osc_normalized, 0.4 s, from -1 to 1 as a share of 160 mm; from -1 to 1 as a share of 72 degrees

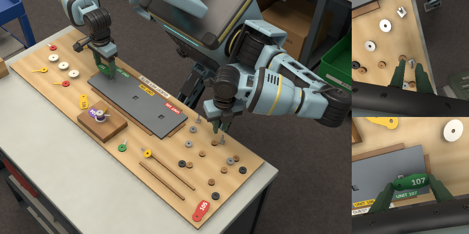R 410 -154 73, 0 -1 -100, 0 -100 1, 71. L 338 330 75, 0 -1 -100, -87 50 0, 22. Base. Camera 1026 804 1097, -46 -45 -76, -70 72 0

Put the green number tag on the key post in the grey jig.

[-0.001, 0.002, 0.001, 0.000, 0.000, 0.000, -0.11, -0.015, 0.065, -0.036, 0.000, 0.001, 0.009, 0.61, 0.000, 0.000, 0.000]
